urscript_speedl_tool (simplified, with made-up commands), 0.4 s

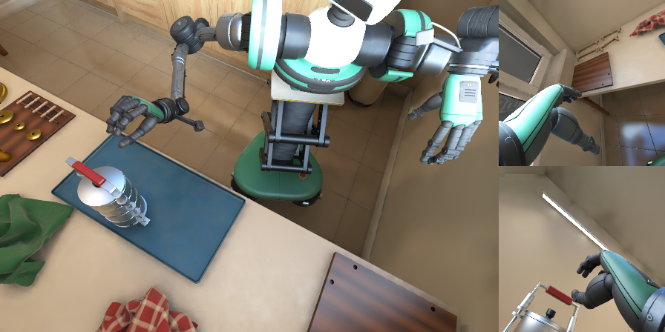R -251 457 319, -47 -1 -88, 4 -100 -1, 34, tips 15 22 124, 23 71 125, 6 71 125, -10 41 66, -21 39 59. L 411 412 322, 0 100 0, 5 0 100, 96, tips 15 12 123, 21 -106 124, 4 -106 125, -13 -107 122, -28 -104 102. Base. Camera 710, 7 87 49, 100 -7 0

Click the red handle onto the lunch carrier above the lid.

halt
